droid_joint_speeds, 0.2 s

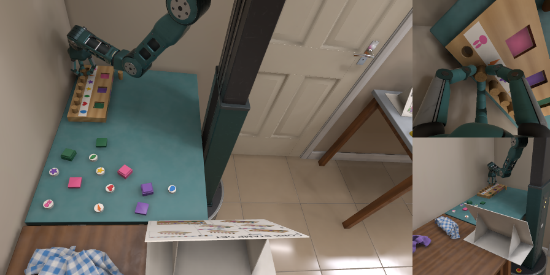R joints 26 26 73 -26 -66 -141, 513 -268 51, 1 -3 -100, -46 89 -3, 21, tips 0 -20 152, 16 9 151, -16 9 151. Torso joints 709. Base. Camera 129 788 919, -16 -62 -77, -99 5 16

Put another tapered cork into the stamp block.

[0.00, -0.01, 0.08, 0.02, -0.06, -0.04, 0.83, 0.000, -0.011, 0.001, 0.012, 0.004, 0.002, -0.008, 0.002, -0.002, 0.000, 0.000, 0.000, 0.00]
